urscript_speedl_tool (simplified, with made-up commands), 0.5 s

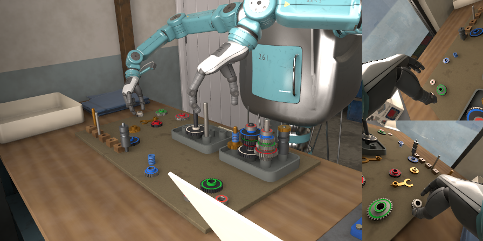R -199 387 1226, 27 95 -15, -49 0 -87, 27, tips 15 17 124, 15 76 126, 6 43 74. L 65 214 692, 0 100 1, 95 -1 32, 79, tips 15 0 124, 24 -94 125, 6 -94 125. Base. Camera 1227, -2 34 94, 100 6 0

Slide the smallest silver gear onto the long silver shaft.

right: speedl(in_tool([-0.007, 0.000, 0.024, 0.00, 0.00, 0.00]), a=5)
right: rq_move(182)
right: set_thumb([0.000, 0.000, 0.000])
right: set_index([0.000, 0.000, 0.000])
right: set_middle([0.000, 0.000, 0.000])
left: speedl(in_tool([0.000, 0.000, 0.000, 0.00, 0.00, 0.00]), a=5)
left: rq_move(44)
left: set_thumb([0.000, 0.000, 0.000])
left: set_index([0.000, 0.000, 0.000])
left: set_middle([0.000, 0.000, 0.000])
set_base([0.000, 0.000, 0.000])
